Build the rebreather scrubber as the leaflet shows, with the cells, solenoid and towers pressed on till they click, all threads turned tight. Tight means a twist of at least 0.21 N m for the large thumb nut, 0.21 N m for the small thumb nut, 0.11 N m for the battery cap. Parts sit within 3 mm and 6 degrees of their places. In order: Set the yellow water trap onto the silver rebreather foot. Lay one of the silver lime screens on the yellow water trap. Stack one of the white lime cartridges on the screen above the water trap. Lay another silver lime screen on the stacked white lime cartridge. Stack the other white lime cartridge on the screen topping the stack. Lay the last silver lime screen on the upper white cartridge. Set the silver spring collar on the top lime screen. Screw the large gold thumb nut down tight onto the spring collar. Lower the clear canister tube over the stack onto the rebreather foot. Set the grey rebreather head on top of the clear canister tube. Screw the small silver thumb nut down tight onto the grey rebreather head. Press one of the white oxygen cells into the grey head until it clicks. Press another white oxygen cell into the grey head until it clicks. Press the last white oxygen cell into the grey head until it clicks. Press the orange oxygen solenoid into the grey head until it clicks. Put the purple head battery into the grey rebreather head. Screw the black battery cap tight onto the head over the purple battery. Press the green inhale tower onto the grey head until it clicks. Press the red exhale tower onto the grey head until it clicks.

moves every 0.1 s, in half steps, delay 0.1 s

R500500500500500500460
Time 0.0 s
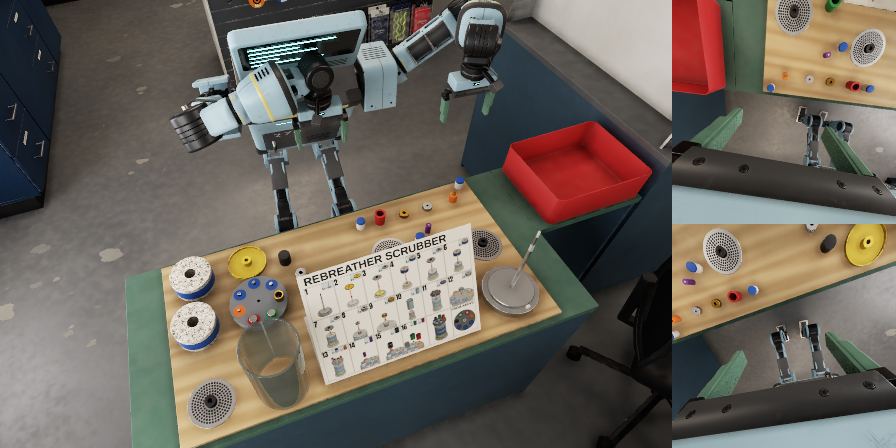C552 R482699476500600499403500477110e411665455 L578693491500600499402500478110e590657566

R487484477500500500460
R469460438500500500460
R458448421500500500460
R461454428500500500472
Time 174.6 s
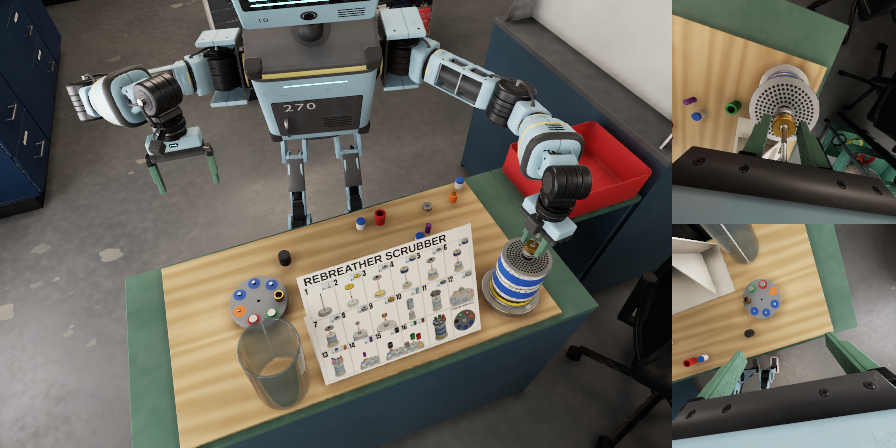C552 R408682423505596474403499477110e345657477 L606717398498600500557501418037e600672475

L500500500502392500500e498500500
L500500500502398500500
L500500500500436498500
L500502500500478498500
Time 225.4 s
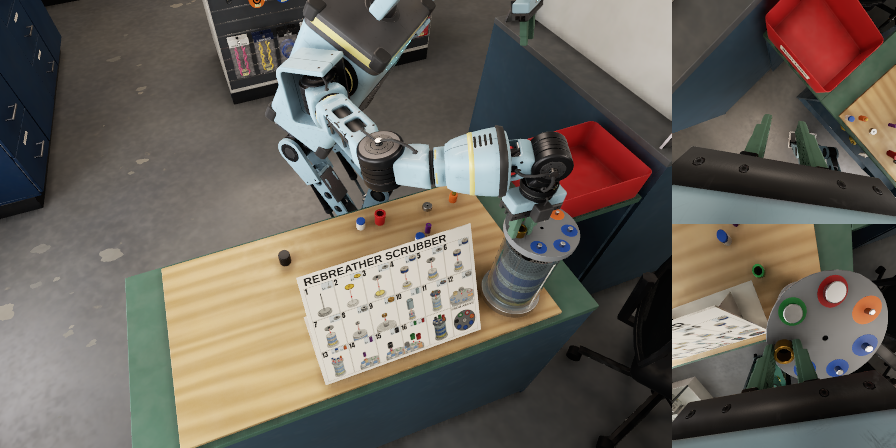C552 R592698394502600497597499525025e517658413 L638682564520597483440498420035e612648646

R501506502
R501506502
R500506500
R500506500
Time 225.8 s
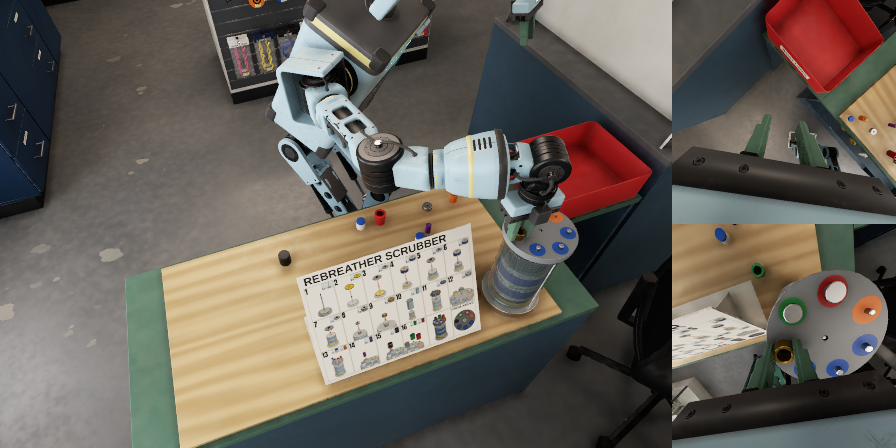C552 R592701394502600497597499525025e517659413 L638682564520597483440498420035e612648646

R500508500
R500506500
R500506500
R501506502
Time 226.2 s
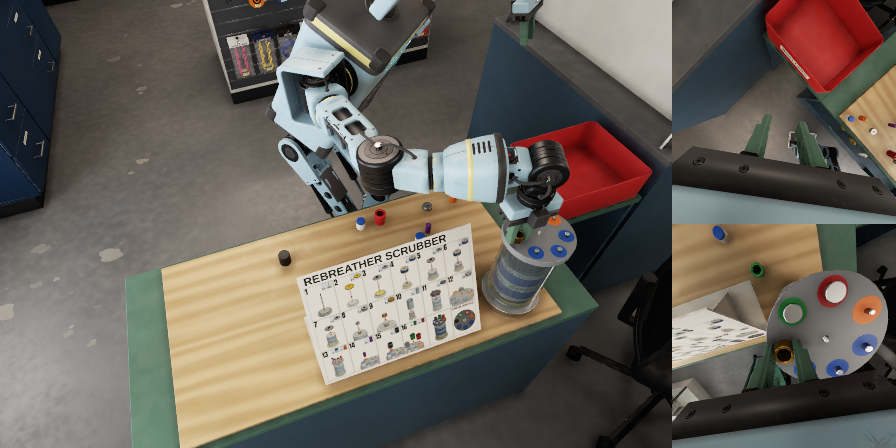C552 R592703394502600497597499525025e516661413 L638682564520597483440498420035e612648646

R501506502
R500506500
R500506500
R501508502
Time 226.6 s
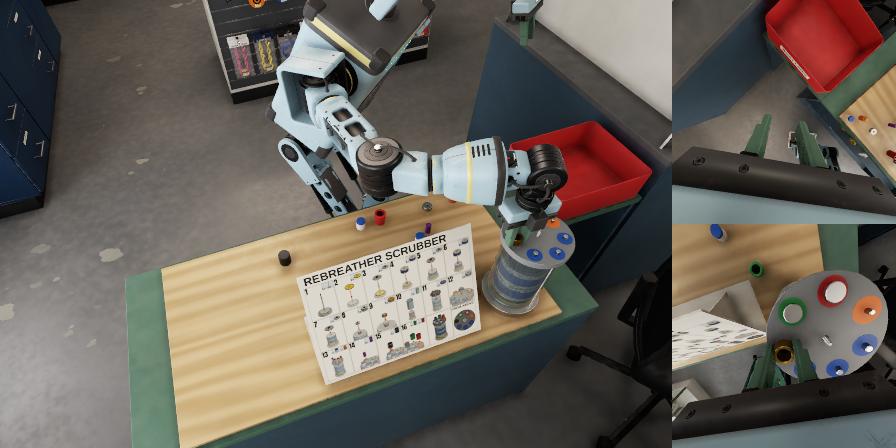C552 R592706394502600497597499525025e516662413 L638682564520597483440498420035e612648646

R501506502
R501510502
R500496500
hold
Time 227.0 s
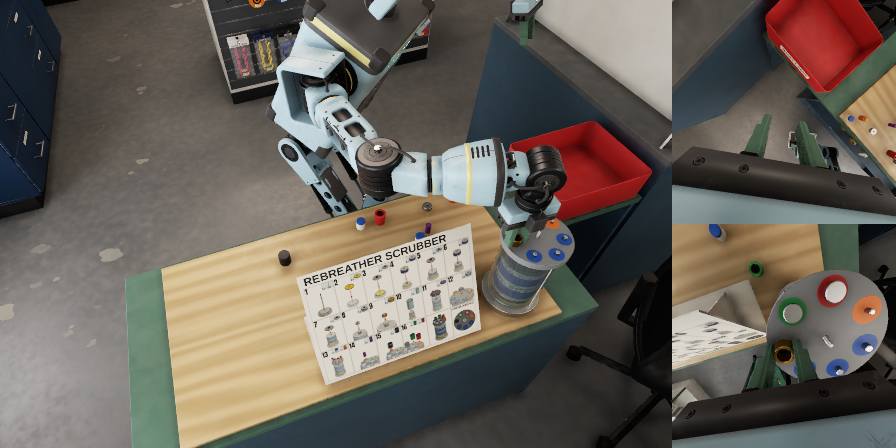C552 R592706394502600496597499525025e516662413 L638682564520597483440498420035e612648646

hold
hold
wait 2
R501500502500500500517
hold
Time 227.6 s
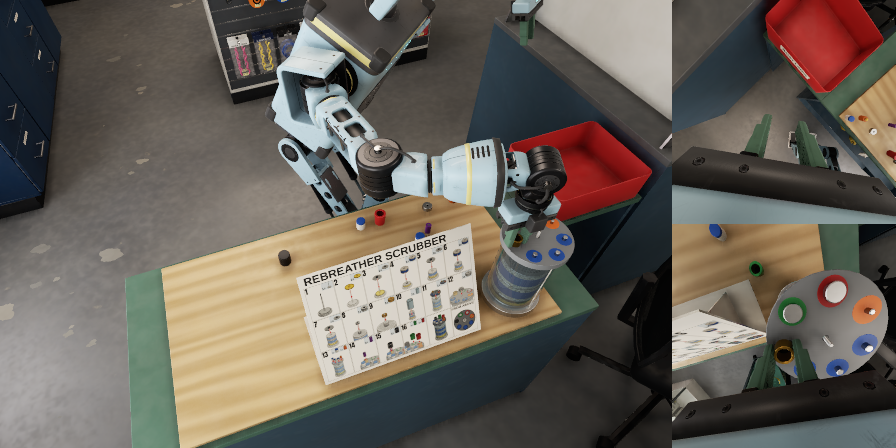C552 R592706394502600496597499525028e516662413 L638682564520597483440498420035e612648646

hold
R500500500500500500500
hold
hold
R498468501500500500504
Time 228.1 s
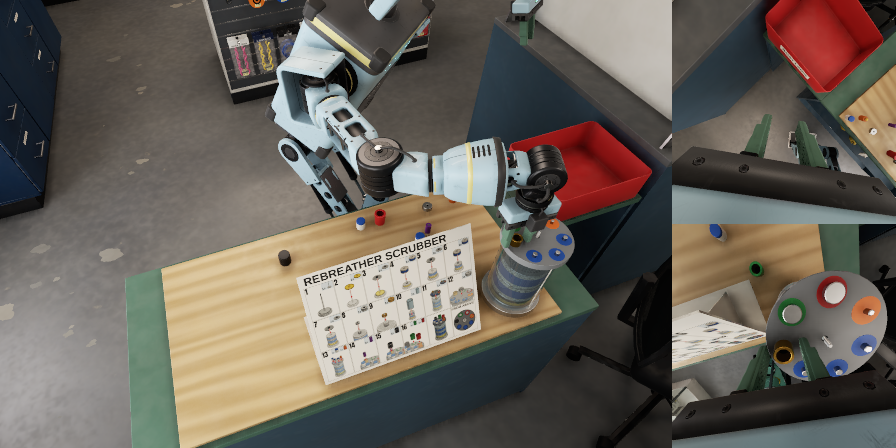C552 R592706394502600496597499525042e516662413 L638682564520597483440498420035e612648646

R496438505500502500500
R488424528500516500500
R479436556500534500500
R470478581500550500500e465492488
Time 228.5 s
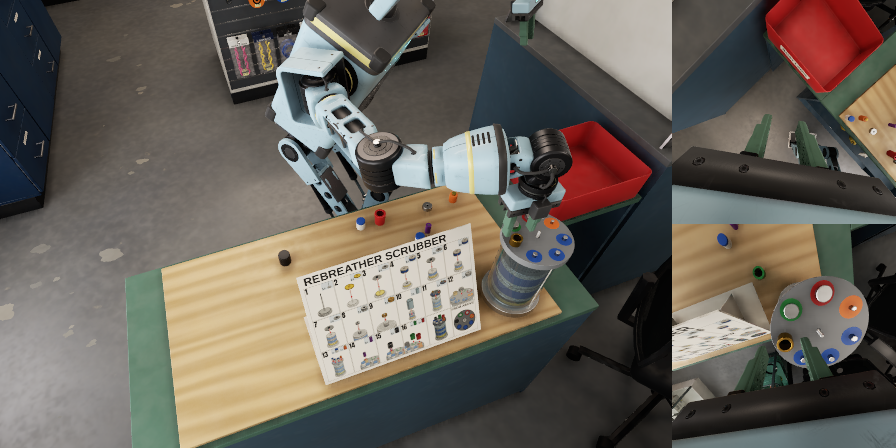C552 R590693398502600496599499517046e515657413 L638682564520597483440498420035e612648646

R462524598503560501500e456510484
R459552602503564501500
R462562598503568501500
R465568592503570501500
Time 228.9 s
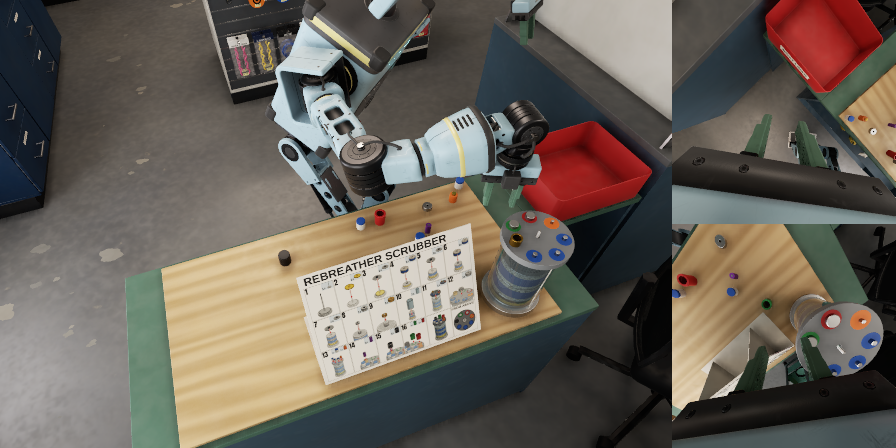C552 R582698419501600496596498473046e507661409 L638682564520597483440498420035e612648646

R467564588503570501500
R468566585503572501500e494520497
R469566582503570501500
R470566581502570499500
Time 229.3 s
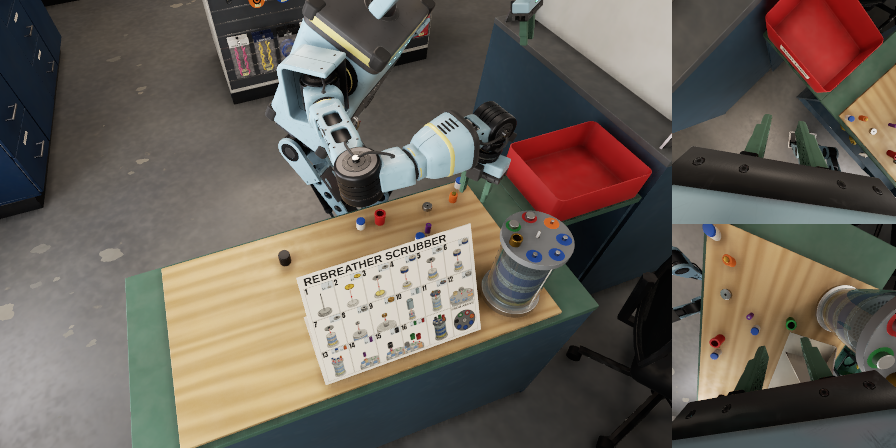C552 R575712438500600497569498427046e505666409 L638682564519597483440498420035e612648646

R472568580502570499500
R471570579502570499500
R470574577502570499500e517534506
R470580577502570499500e521540509
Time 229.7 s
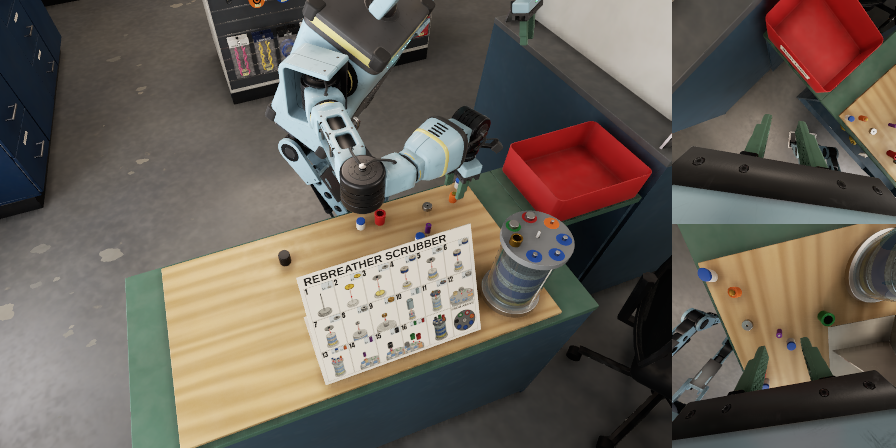C552 R569728455500600499523499403046e508673410 L638682564520597483440498420035e612648646

R471586579502570499500e530550515
R473594570502564499500e527560519
R478598559499558498500e524566521
R486588540499544498500e515558519
